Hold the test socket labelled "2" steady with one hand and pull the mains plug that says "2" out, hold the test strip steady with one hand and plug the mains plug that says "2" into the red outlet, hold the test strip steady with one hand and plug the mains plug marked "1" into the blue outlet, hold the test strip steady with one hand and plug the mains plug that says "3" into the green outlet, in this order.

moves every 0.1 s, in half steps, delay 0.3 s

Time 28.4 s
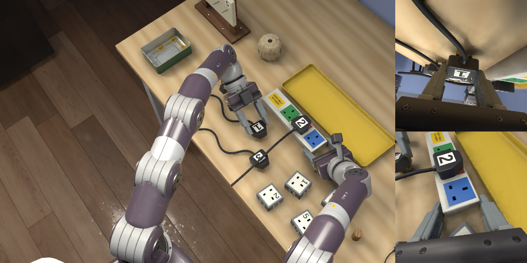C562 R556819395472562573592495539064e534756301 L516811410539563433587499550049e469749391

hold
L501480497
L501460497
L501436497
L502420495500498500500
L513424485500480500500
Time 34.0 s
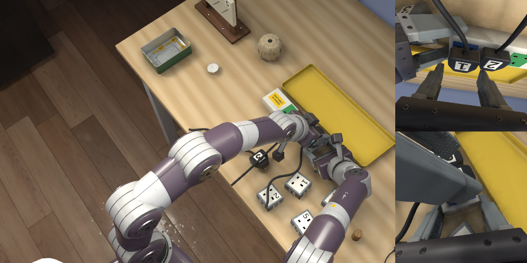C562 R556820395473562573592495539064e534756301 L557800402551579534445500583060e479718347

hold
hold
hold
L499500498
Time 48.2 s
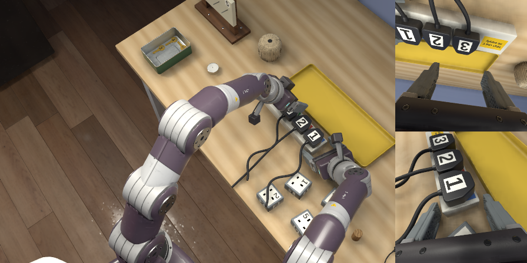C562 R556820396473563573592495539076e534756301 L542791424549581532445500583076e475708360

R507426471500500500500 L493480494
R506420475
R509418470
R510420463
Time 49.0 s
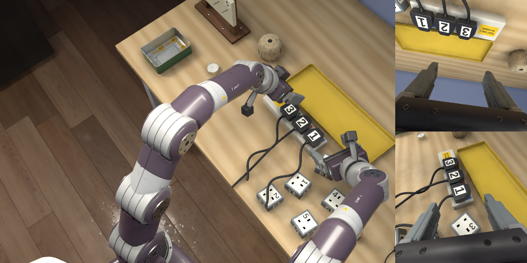C562 R560794385473562574592495538080e534732292 L538776422549581532445500583080e469701354

hold
hold
hold
hold
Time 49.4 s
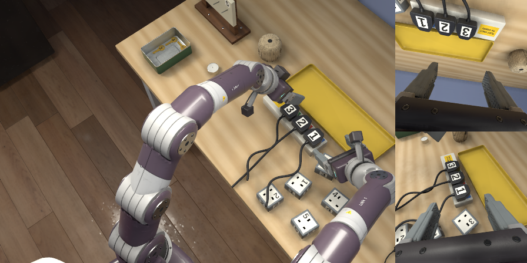C562 R561789382473562573592495538080e534728289 L538776422549581532445500583080e469701354

hold
R497498497
hold
hold
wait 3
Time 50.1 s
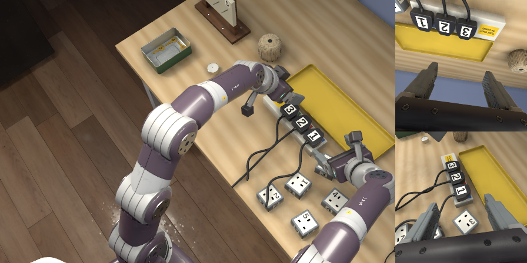C562 R561789382473562573592495539080e533728289 L538776422549581532445500583080e469701354

hold
hold
hold
hold
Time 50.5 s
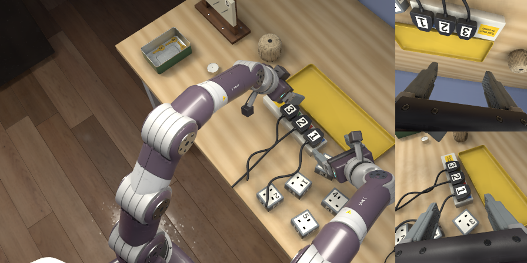C562 R561789382473562573592495539080e533728289 L538776422549581532445500583080e469701354

hold
hold
hold
hold
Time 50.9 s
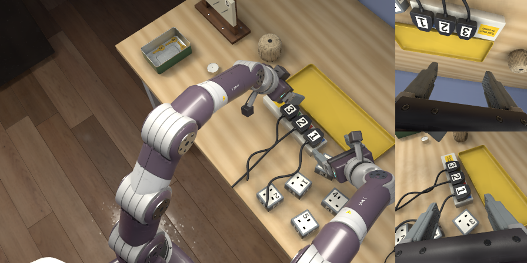C562 R561789382473562573592495539080e533728289 L538776422549581532445500583080e469701354

done
